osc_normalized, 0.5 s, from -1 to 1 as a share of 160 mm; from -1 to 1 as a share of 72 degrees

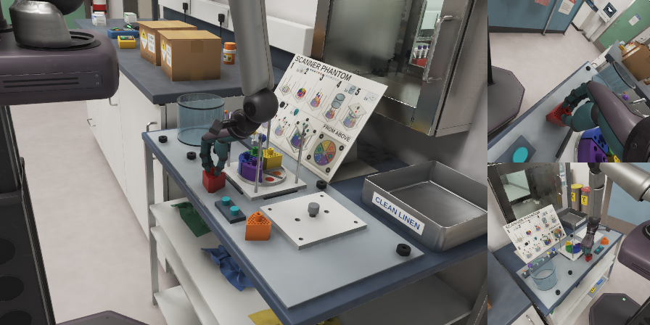R 378 35 844, -2 5 -100, -37 93 6, 10, tips 15 34 125, 24 59 126, 6 58 126, -10 40 66, -22 39 60. Base. Camera 48 -814 1317, 39 81 -44, 91 -41 6

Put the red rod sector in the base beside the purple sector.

[-0.002, 0.000, 0.103, -0.001, 0.001, -0.014, 1.00, 0.006, 0.045, -0.014, -0.001, -0.024, -0.007, 0.000, -0.013, -0.006, 0.000, 0.000, -0.033, 0.008, 0.003, -0.025, 0.000, 0.000, 0.000]
